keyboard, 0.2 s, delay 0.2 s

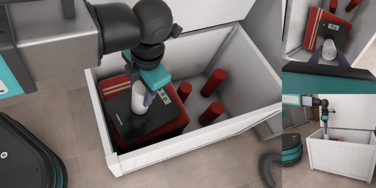R 30 503 257, 0 100 0, 56 0 -83, 55. Camera 897, 5 89 45, 100 -6 0

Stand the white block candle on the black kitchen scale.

> f4 x10
